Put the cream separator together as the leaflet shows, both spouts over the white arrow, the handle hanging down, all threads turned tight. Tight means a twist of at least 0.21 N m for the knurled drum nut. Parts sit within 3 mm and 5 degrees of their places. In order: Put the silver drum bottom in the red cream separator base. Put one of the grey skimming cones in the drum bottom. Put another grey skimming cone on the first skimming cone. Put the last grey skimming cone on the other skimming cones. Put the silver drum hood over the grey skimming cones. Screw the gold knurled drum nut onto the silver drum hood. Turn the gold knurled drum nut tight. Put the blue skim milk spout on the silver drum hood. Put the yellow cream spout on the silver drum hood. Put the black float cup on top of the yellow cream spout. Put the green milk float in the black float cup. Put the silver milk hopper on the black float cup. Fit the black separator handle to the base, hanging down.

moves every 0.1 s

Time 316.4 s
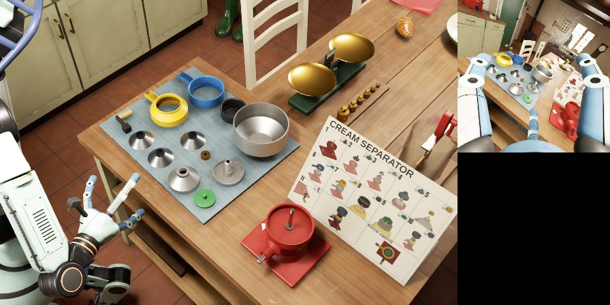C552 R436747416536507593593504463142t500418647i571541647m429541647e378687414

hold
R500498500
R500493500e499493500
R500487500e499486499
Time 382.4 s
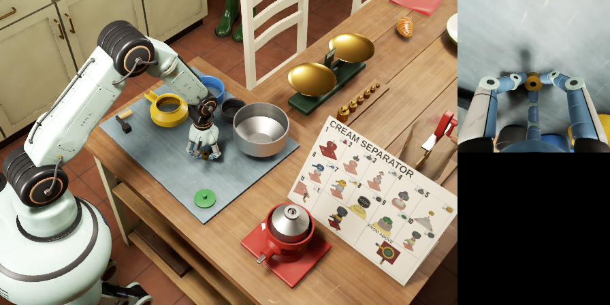C552 R479820500500600500423500564025t500479645i517510645m482509645e441684471

R500498500t500521490i475485484
R500491500t500522489i475485483m527486483
R500482499i474484482m527485482
R501469497i473484482m528485482
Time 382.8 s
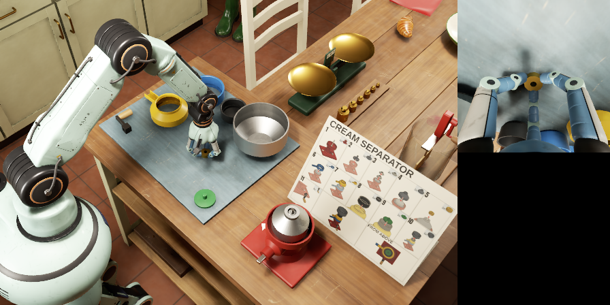C552 R479816500500600500423500564025t500479645i517510645m482510645e440681470

R505458493500499500500t500522488i473484481m528484481
R512455483500498500500
R519461474500497501500
R526470466499496501500
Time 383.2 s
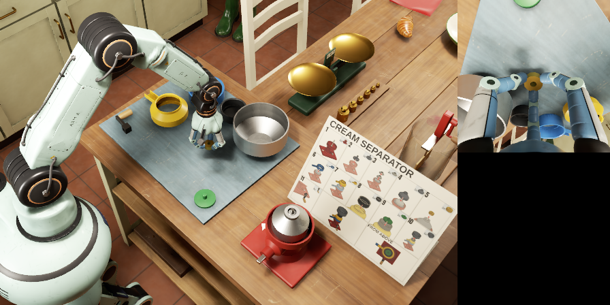C552 R483799495500600501421500562025t500479645i517510645m482510645e435671460

R530478461499496500500
R532480459500495500500
R532481458500495500500
R531481459499496500500
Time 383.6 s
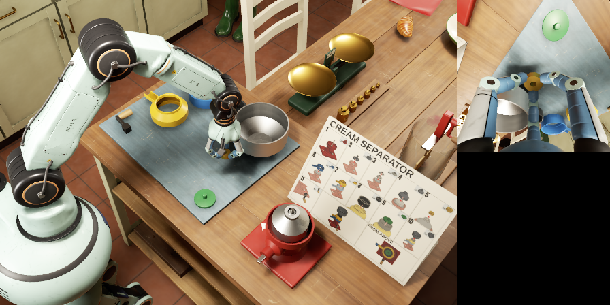C552 R498788476500600501417499556024t500479645i517510645m482509645e437668451

R531481459499495499500
R531481459499495499500
R531481459499495500500i473483481m529486481
R531481459499495500500
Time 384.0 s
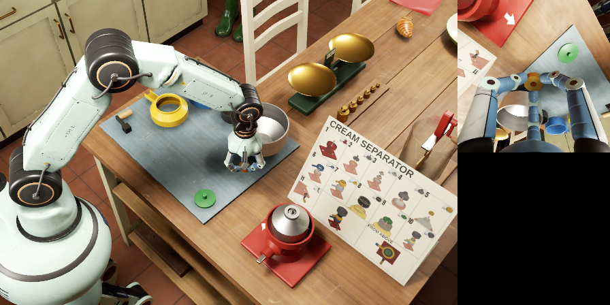C552 R511780458500600500413500549024t500479645i517510645m482510645e441668442

R532481459499496500500
R532481459500496500500
R531482459500495499500
R532483458499495499500
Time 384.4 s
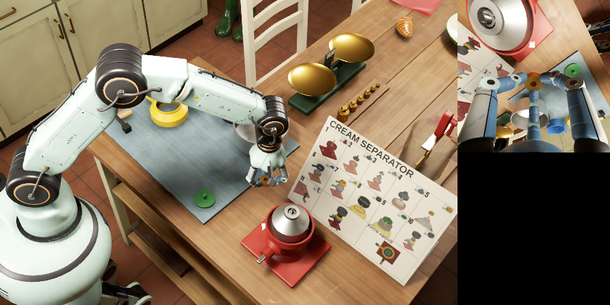C552 R526772440500600501410500543024t500479645i517510645m483510644e447672434

R531485458499495500500
R529492462500496500500
R526498466500496499500
R517504477
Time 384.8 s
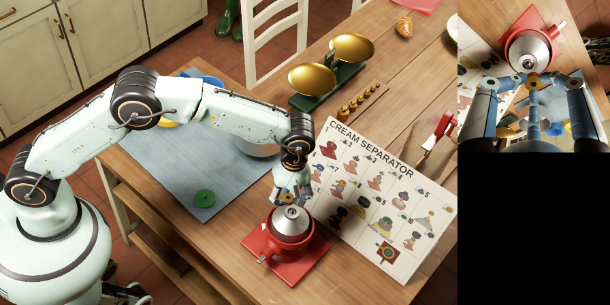C552 R539768423500600501407499536024t500479645i518510645m483510644e456680426

R508507490
R502505499499500500500
hold
Rm528485482
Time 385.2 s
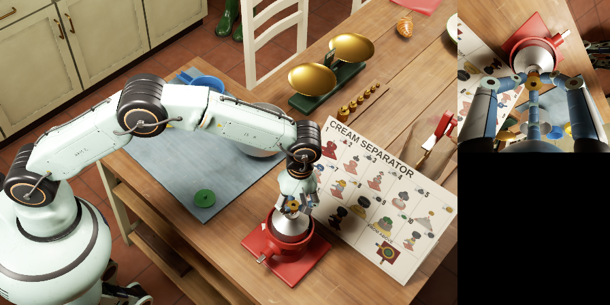C552 R541770420500600500407500536024t500479645i518510645m483510644e458682425

hold
hold
R500501500
R500503500
R500504500500500501500
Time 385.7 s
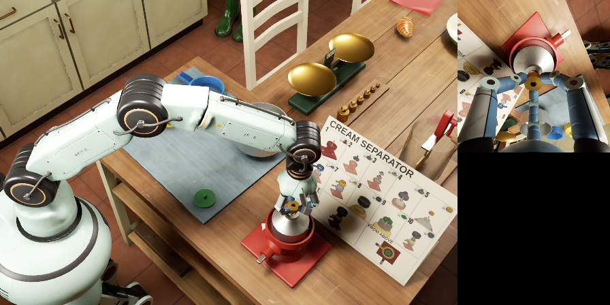C552 R541771420500600500407500536024t500479645i518510645m483510645e458682425

R500505501
R500505501
R500504500
R500504500
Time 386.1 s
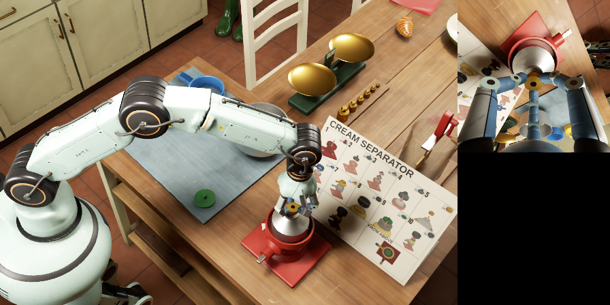C552 R541773421499600500407499536024t500479645i518510645m483510645e458683425

R500504500
R500503500
hold
hold
R501502500500524500500
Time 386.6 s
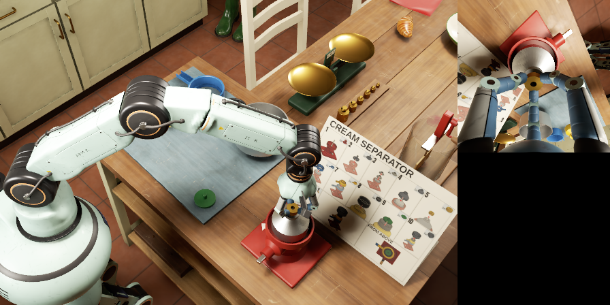C552 R541773421499600500407499536024t500479645i518510645m483510645e459684425

R501502500500549500500
R500502500500558500500
R500502500500558500500
R500502500500558500500
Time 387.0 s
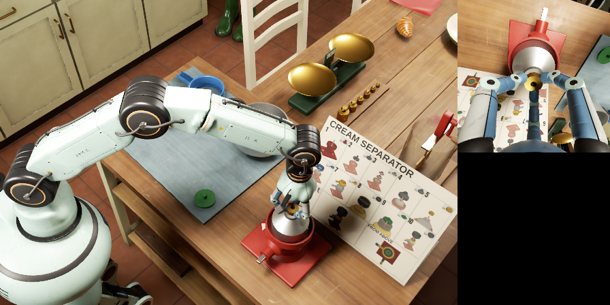C552 R541774421499600500460500592024t500479645i518510645m483511645e459684425

R500502500500559499500i472484480m527484481
R500502500500559499500
R500502500501558500500
R501502500501559500500
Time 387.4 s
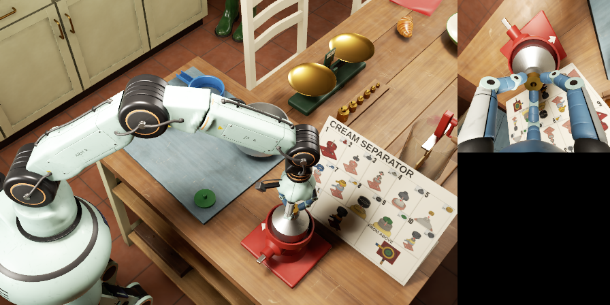C552 R541774421500600500545500589024t500479645i517510644m483510645e458683425

R500501500501560500500
R500501500500559500500
R500502500500558500500
R500502500501559500500
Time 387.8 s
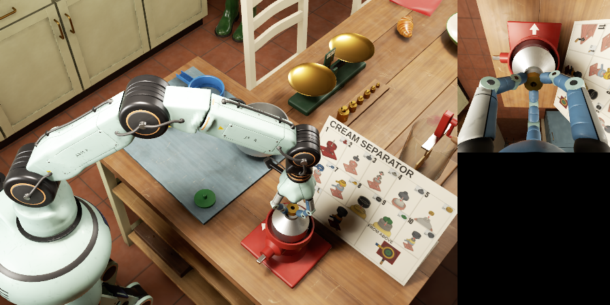C552 R541774420500600499598500521024t500479645i517510644m483510645e458683425

R500501500501559500500
R500501500500557500500
R500502500500558500500
R500502500501558500500
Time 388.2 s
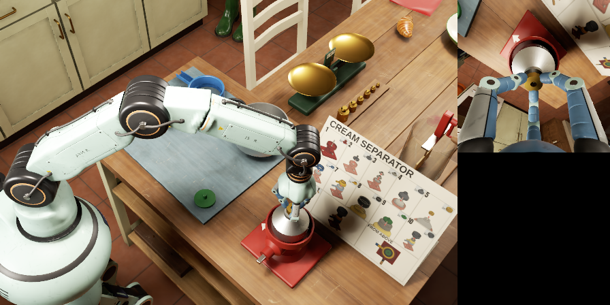C552 R541774420500600500578500437024t500479645i517510644m483510645e459683425

R500501500501558500500
R500501501500557500500
R500502501500557500500
R500502501500558500500
